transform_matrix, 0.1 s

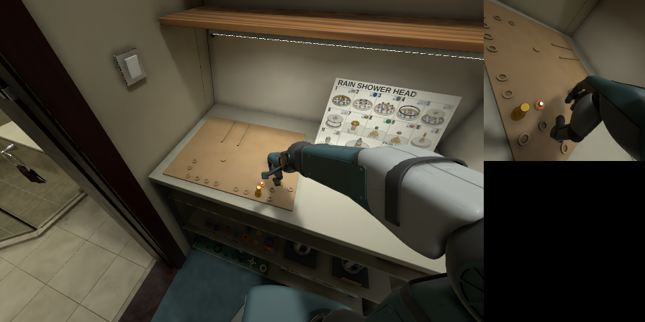R 466 189 57, 0 -1 -100, 92 40 0, 19, tips 17 23 106, 17 71 108, 6 44 74. Base. Camera 18 193 581, 68 17 -71, 24 -97 0
matrix: -0.399 0.917 0.001 0.466 0.917 0.399 -0.006 0.189 -0.006 -0.002 -1.000 0.057; gripper: 0.019; thumb: 0.017 0.023 0.106; index: 0.017 0.071 0.108; middle: 0.006 0.044 0.074
base: 0.000 0.000 0.000

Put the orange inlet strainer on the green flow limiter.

matrix: -0.430 0.903 -0.001 0.465 0.903 0.430 0.002 0.210 0.003 0.000 -1.000 0.050; index: 0.017 0.070 0.107
